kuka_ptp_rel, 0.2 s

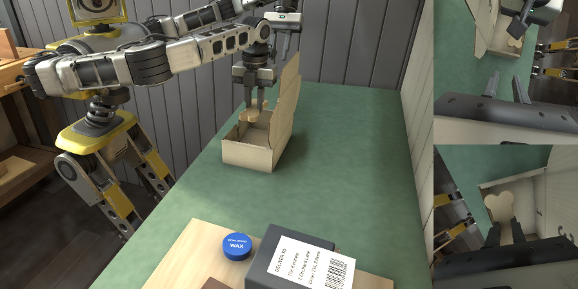R joints 100 -1 -91 63 -81 94 -26, 487 52 110, 0 0 -100, 100 0 0, 22. L joints 106 47 -86 76 -61 94 -55, 502 218 211, 0 -42 -91, -100 0 0, 29. Torso joints 352. Base. Camera 751 -729 492, -38 77 -52, 91 42 -4

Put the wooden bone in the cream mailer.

R: PTP_REL {A1 -3.64, A2 0.46, A3 -2.12, A4 1.43, A5 -2.32, A6 -3.60, A7 0.59}
R: GRIP(0.0)
